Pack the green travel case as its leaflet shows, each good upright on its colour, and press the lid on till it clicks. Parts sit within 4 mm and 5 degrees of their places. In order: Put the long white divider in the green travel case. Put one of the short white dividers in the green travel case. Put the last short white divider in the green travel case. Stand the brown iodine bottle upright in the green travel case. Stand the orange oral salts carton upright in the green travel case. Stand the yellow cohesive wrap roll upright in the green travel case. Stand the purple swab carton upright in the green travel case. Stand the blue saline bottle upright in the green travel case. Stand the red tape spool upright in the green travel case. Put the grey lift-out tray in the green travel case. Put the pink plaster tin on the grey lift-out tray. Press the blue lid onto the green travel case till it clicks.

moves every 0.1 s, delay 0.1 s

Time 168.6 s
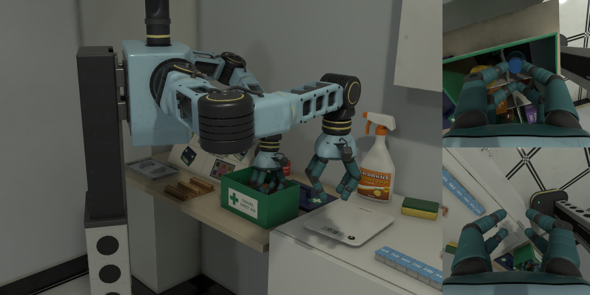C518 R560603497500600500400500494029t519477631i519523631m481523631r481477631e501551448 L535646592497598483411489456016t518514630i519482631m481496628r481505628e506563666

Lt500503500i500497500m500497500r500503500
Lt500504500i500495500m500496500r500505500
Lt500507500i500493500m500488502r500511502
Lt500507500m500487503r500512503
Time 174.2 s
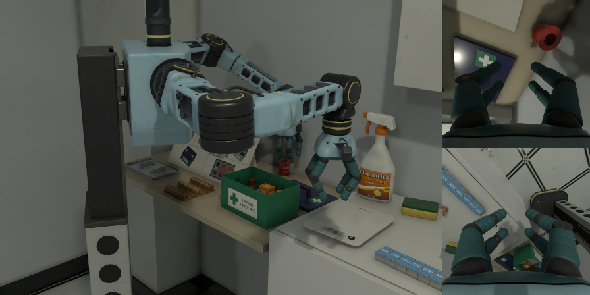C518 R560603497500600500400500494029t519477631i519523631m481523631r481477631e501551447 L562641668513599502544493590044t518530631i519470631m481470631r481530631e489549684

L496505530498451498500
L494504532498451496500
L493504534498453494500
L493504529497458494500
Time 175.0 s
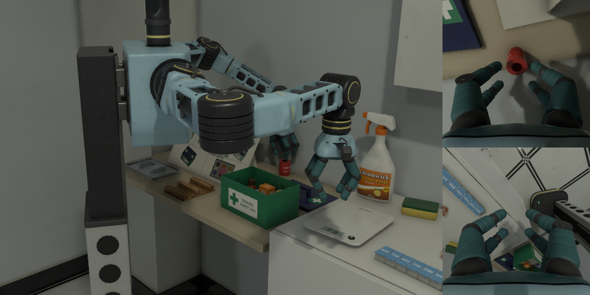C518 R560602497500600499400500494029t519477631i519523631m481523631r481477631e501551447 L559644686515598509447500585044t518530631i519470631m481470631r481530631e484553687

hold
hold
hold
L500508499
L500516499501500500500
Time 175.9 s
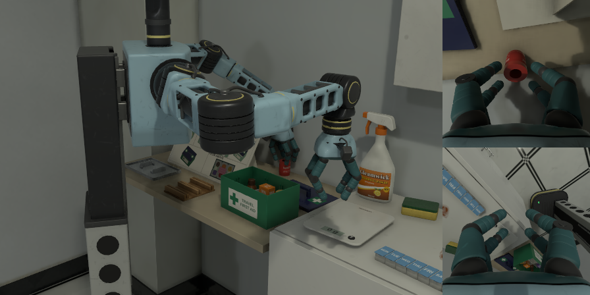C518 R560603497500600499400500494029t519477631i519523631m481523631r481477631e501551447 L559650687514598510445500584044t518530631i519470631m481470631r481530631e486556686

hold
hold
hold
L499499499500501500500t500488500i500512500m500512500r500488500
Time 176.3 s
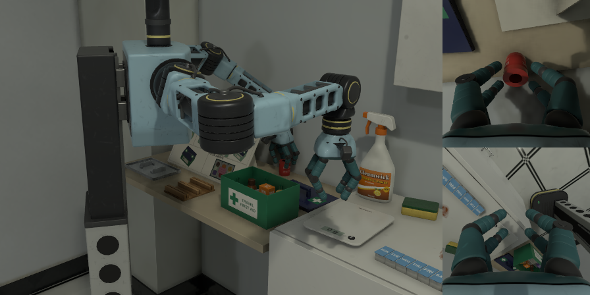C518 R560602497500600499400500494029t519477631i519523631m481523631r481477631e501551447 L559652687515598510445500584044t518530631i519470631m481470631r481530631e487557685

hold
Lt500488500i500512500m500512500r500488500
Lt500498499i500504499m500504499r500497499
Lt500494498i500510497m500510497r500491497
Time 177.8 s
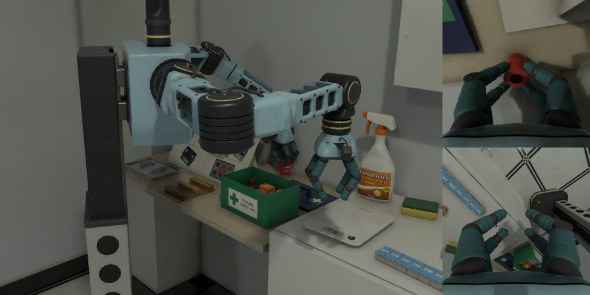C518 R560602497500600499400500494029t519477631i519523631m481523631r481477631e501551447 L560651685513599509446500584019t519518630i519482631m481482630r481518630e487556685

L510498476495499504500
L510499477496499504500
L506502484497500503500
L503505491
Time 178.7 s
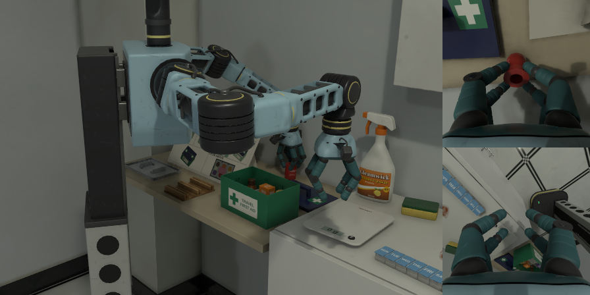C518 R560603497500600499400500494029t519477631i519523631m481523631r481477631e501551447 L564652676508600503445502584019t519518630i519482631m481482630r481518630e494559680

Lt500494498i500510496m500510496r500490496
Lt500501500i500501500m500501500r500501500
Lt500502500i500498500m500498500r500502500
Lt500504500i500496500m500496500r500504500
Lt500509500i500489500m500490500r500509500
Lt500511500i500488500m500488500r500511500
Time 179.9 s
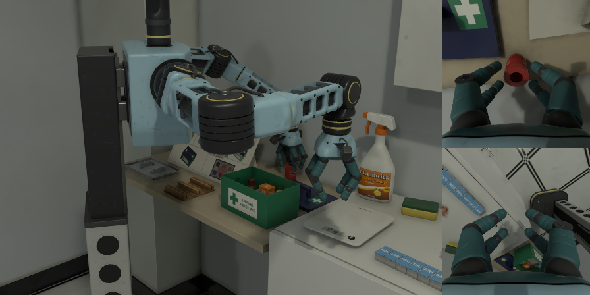C518 R560603497500600499400500494029t519477631i519523631m481523631r481477631e501551447 L564652676508600503445502584044t519530631i519470631m481470631r481530631e494559680

L499498501497497508500
L499498501497497508500
hold
hold
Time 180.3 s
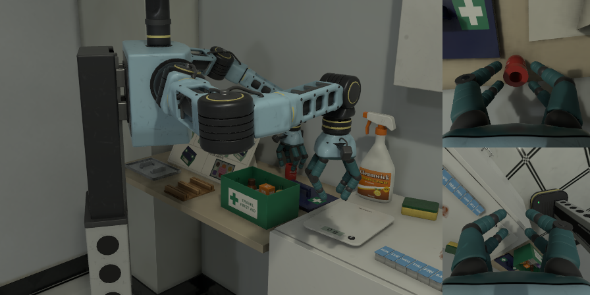C518 R560603497500600499400500494029t519477631i519523631m481523631r481477631e501551447 L564652676500600500443500582044t519530631i519470631m481470631r481530631e496560678

hold
hold
Lt500488500i500512500m500511500r500489500
hold
Lt500487500i500512500m500511500r500489500
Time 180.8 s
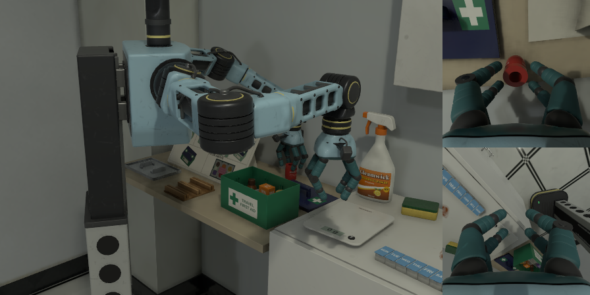C518 R560602497500600499400500494029t519477631i519523631m481523631r481477631e501551447 L564652676500600500442500582040t519528631i519472631m481471631r481529631e496560678

Lt500494500i500505500r500496500
Lt500499500i500501500m500499500
Lt500494498i500509497m500508498r500492498
Lt500489495i500518493m500517494r500484494
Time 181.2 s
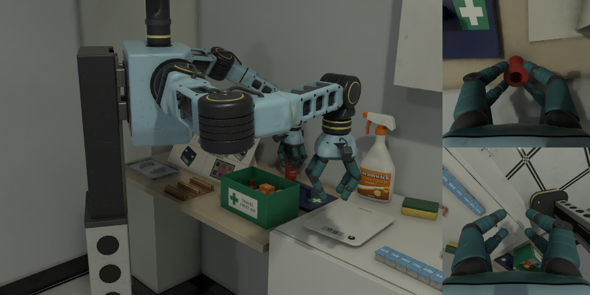C518 R560603497500600500400500494029t519477631i519523631m481523631r481477631e501551447 L564651676500600500442500582022t519518632i519480632m481479631r481520631e496560678

Lt500484493i500524489m500524490r500478491
Li500522490m500522491
Lt499487495
hold
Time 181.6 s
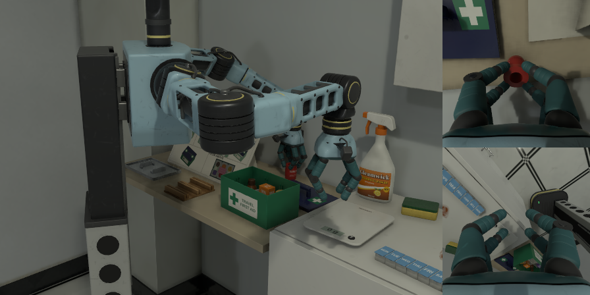C518 R560603497500600500400500494029t519477631i519523631m481523631r481477631e501551447 L564652676500600500442500582017t519516630i519483630m481482630r481518630e496560678

hold
L499486499500504500500
L500474496500511500500
L505463485500524500500e501478501
L509460473500535500500e507480496
L513459462500544500500
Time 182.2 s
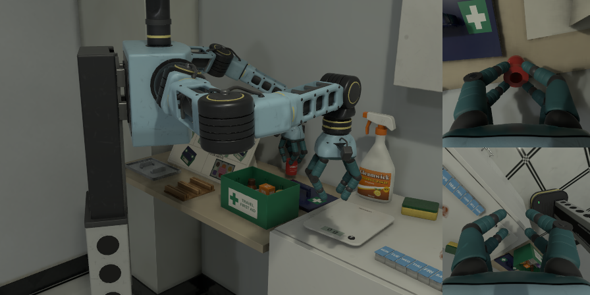C518 R560603497500600499400500494029t519477631i519523631m481523631r481477631e501551447 L565645675500600500452500588017t519516630i519483630m481482630r481518630e495556679

L515459458500548500500
L515459456500549500500
L513460456500549500500
L507464457500549500500
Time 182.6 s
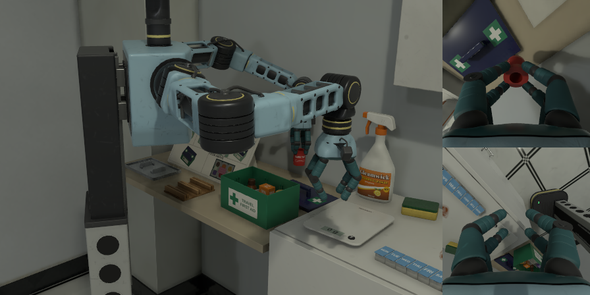C518 R560603497500600499400500494029t519477631i519523631m481523631r481477631e501551447 L570631661500600500503500600017t519516630i519483630m481482630r481518630e499550676

L498470457500549500500
L483479458500549500500
L471486458499548500500
L459493459499548501500e491490508
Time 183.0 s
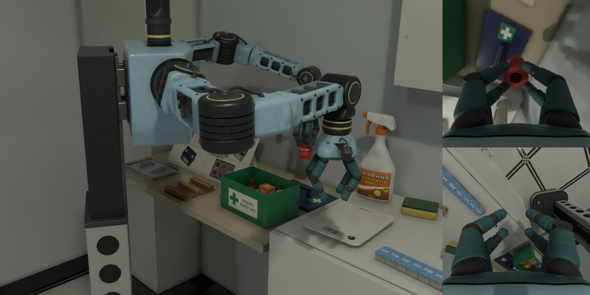C518 R560603497500600500400500494029t519477631i519523631m481523631r481477631e501551447 L571621647501600501557499582017t519516630i519483630m481482630r481518630e501546674

L453497459500548501500
L450499459500549501500
L450499458500549501500
L449500458499549501500
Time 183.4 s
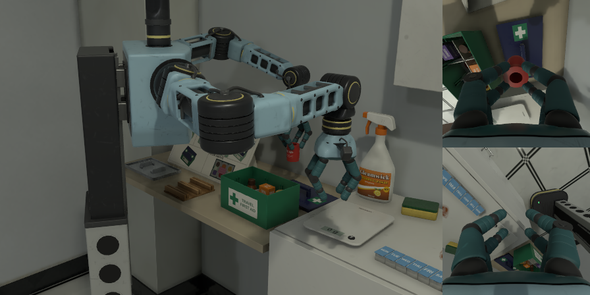C518 R560603497500600500400500494029t519477631i519523631m481523631r481477631e501551447 L557619632501600501592499538017t519516630i519483630m481482630r481518630e498542677

L449500458499549501500
L449500457499549501500
L450499456499549501500e508496492
L450500452500548501500e515496485
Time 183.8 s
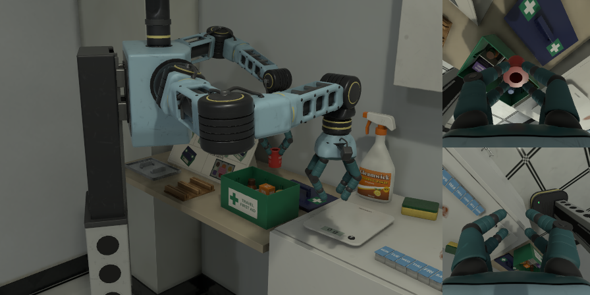C518 R560603497500600500400500494029t519477631i519523631m481523631r481477631e501551447 L541619618501600501598499482017t519516630i519483630m481482630r481518630e497542677

L453501451500546501500e520496478
L463507461500539501500e519501479
L477512475499530501500e513505486
L488511489499518500500e507506492
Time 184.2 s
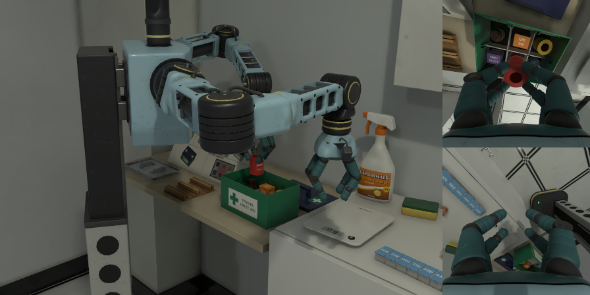C518 R560603497500600500400500494029t519477631i519523631m481523631r481477631e501551448 L526619602501600501575500434017t519516630i519483630m481482630r481518630e503540671

L495507497e503504497
L497502500499502500500
hold
hold
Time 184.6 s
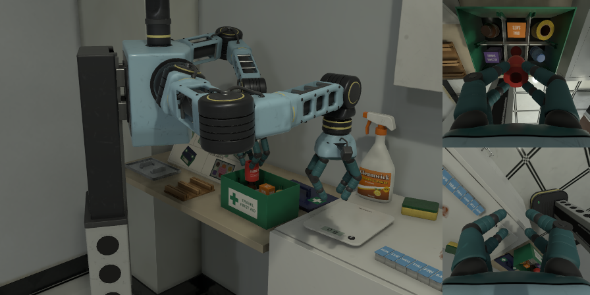C518 R560602497500600500400500494029t519477631i519523631m481523631r481477631e501551448 L523622599501600500563500423017t519516630i519483630m481482630r481518630e505542669

hold
L499511501
L499523501499499500500
L499536501
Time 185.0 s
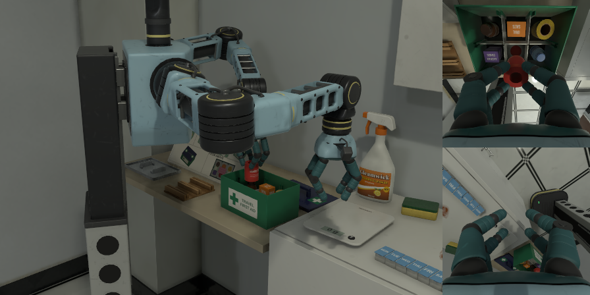C518 R560603497500600500400500494029t519477631i519523631m481523631r481477631e501550447 L523623599500600500564500423017t519516630i519483630m481482630r481518630e505542669

L499542501
L499545501
L498545501
L498541501
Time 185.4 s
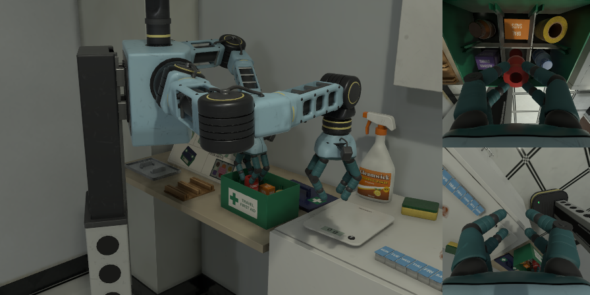C518 R560603497500600500400500494029t519477631i519523631m481523631r481477631e501551448 L523636599500600499564500423017t519516630i519483630m481482630r481518630e507549667

L498535500e505517491
L498526501
L498518501
L498510500
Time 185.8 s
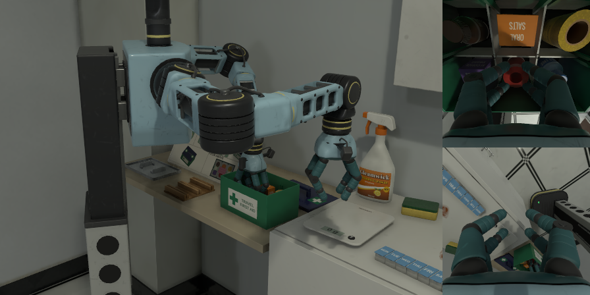C518 R560603497500600500400500494029t519477631i519523631m481523631r481477631e501551447 L523649599500600499564500423017t519516630i519483630m481482630r481518630e508556664

hold
hold
hold
hold
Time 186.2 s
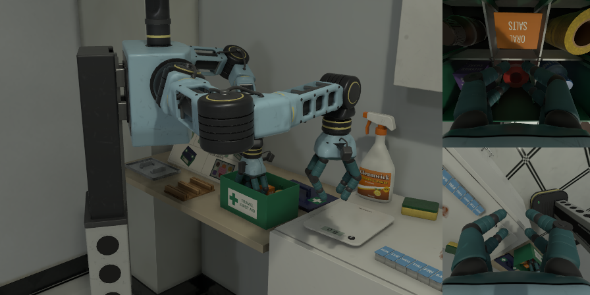C518 R560603497500600500400500494029t519477631i519523631m481523631r481477631e501551447 L523651599500600499564499423017t519516630i519483630m481482630r481518630e509557664

hold
L499500501t499491497i501516494m501516494r501484494
Lt500497499i500505498m500506498r500495498
Lt500501500i500499500m500499500r500501500
Lt500503500i500497500m500497500r500503500
Lt500505500i500495500m500495500r500505500
Lt499508500i500493500m500493500r500507500
Lt499508500i500493500m500492500r500508500
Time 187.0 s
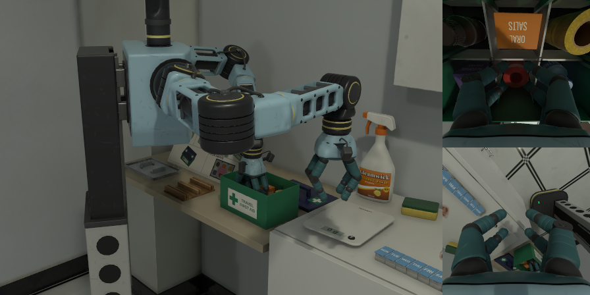C518 R560603497500600500400500494029t519477631i519523631m481523631r481477631e501551448 L523651599500600499564499423025t519520631i519479630m481478630r481521630e509557664

Lt499505501i500496501m500492501r500508501
L499500500t500505501i500495501m500492501r500509501
Lt500505501m500491501
Lt500506501i500494502m500490502r500510502
hold
Lt500507501i500493501m500489502r500511502
Li500493501m500488502r500512502
Lt500508501i500492501m500487502r500513502
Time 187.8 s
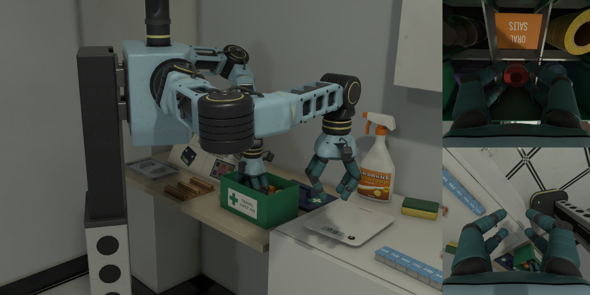C518 R560603497500600500400500494029t519477631i519523631m481523631r481477631e501551448 L523651599500600499564499423030t518523631i519477631m481477630r481523630e509557664

L499494500
L499481500t500509501i500491501m500486502r500514502
L499468500m500485501r500514502
L499458500i500495501m500488501r500512501
L499453501t500497500i500502500m500503500r500497500
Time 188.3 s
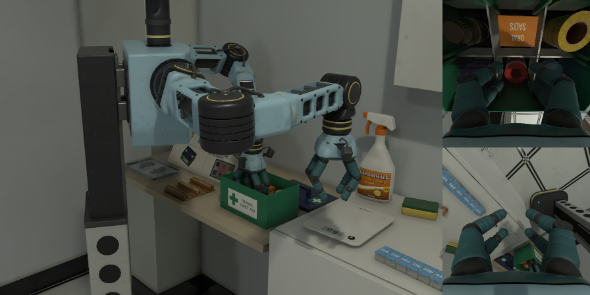C518 R560603497500600500400500494029t519477631i519523631m481523631r481477631e501551448 L523646599500600499564499423044t518530631i519470631m481467632r481533632e508554665

L499449501t500495499i500505499m500510499r500491499
L499450501t500495500i500505499m500511499r500490499
L499455501501500501500t500497500r500493499
L499467501e496481502
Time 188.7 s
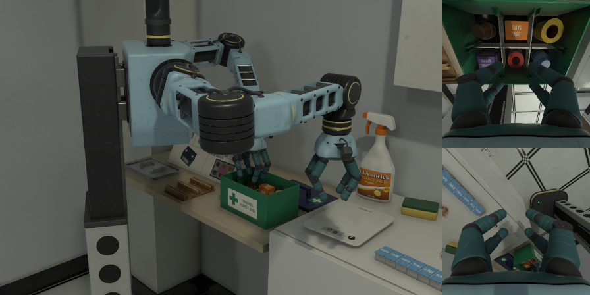C518 R560603497500600500400500494029t519477631i519523631m481523631r481477631e501551448 L523630599501600499564499424038t518527631i519473631m481471631r481529632e505546669

L499481501
hold
hold
hold
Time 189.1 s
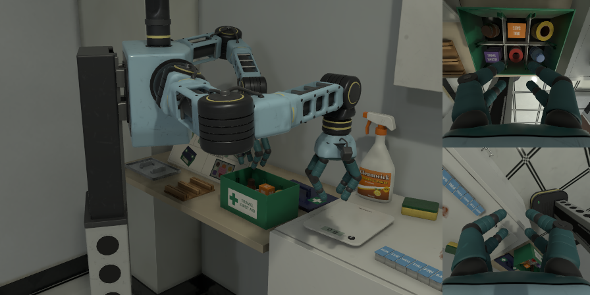C518 R560603497500600500400500494029t519477631i519523631m481523631r481477631e501551448 L523621599500600500564500424036t518526631i519474631m481474631r481526631e504541669

hold
hold
L499500501
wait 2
L497501513500503502500t500512500i500488500m500488500r500512500
L496502527499507504500t500524500i500477500m500477500r500523500
L493502546497510502500t500533500i500466500m500466500r500534500
L491500560495512499500
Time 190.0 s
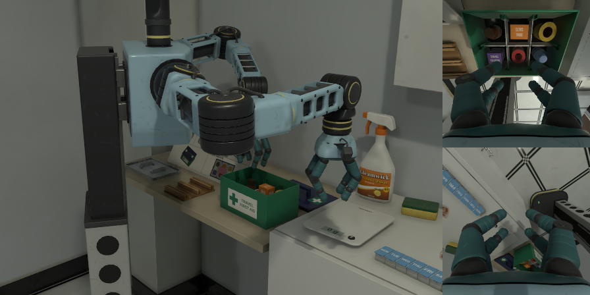C518 R560603496500600500400500494029t519477631i519523631m481523631r481477631e501551448 L523622602498600500562501422054t518536632i519466631m481466632r481534632e502542672

L488500569494512499500t500514499
L485499571494513501500e426507545
L481500569497513504500e431508533
L478499563501512505500e438507524
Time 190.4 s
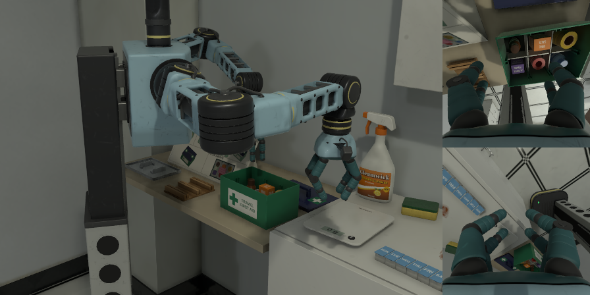C518 R560602497500600500400500494029t519477631i519523631m481523631r481477631e501551447 L519622623498600493550495414105t518560631i519440631m481440631r481560631e481544688

L477499550505509500500
L478499537508505495500
L484499521508502493500
hold
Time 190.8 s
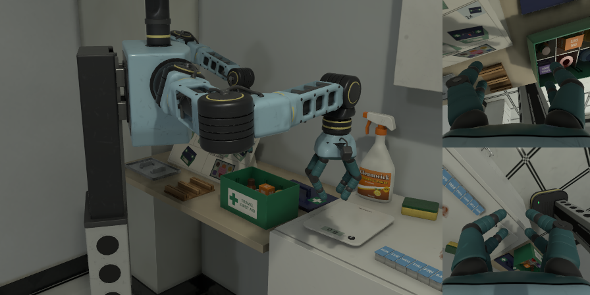C518 R560603497500600500400500494029t519477631i519523631m481523631r481477631e501551448 L512622641496600495540497408106t518561631i519439631m481439631r481561631e460547695

hold
hold
hold
hold
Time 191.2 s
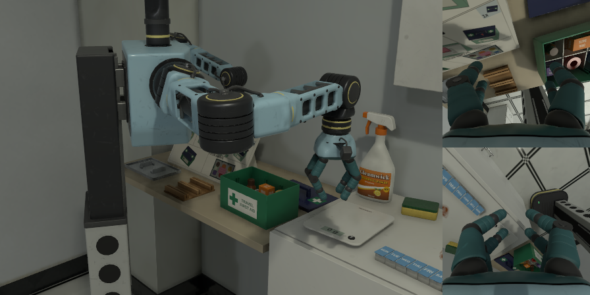C518 R560603497500600500400500494029t519477631i519523631m481523631r481477631e502551448 L510621644500600500540500408106t518561631i519439631m481439631r481561631e456548695

B498501504
B493503517
B485506535
B478509552
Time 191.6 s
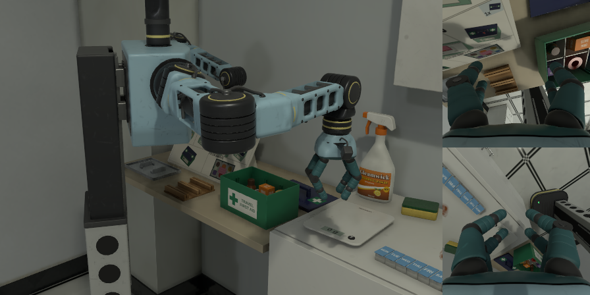C518 R560603499500600500400500492029t519477631i519523631m481523631r481477631e502551449 L508621645500600500541500409106t518561631i519439631m481439631r481561631e453548696

B473511563
B471512568
B471512566
B475511559
